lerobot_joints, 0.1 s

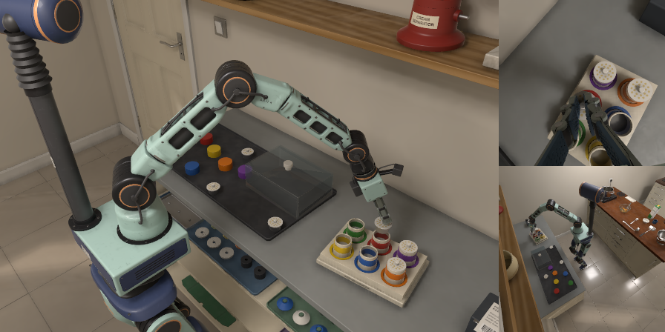R joints 29 44 -9 86 13 27 -8, 588 -391 971, 34 -24 -91, -58 -81 0, 11. Torso joints 412. Base. Camera -310 -869 1865, 52 62 -59, 75 -66 -5
{"j1.pos": 28.9, "j2.pos": 44.3, "j3.pos": -9.0, "j4.pos": 85.6, "j5.pos": 12.6, "j6.pos": 26.6, "j7.pos": -8.4, "grip.pos": 8, "t1.pos": 412.2, "forward.pos": 0.0, "left.pos": 0.0, "turn_left.pos": 0.0}

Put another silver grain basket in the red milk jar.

{"j1.pos": 29.1, "j2.pos": 44.9, "j3.pos": -8.7, "j4.pos": 85.8, "j5.pos": 12.8, "j6.pos": 25.7, "j7.pos": -8.6, "grip.pos": 0, "t1.pos": 412.2, "forward.pos": 0.0, "left.pos": -0.1, "turn_left.pos": 0.0}
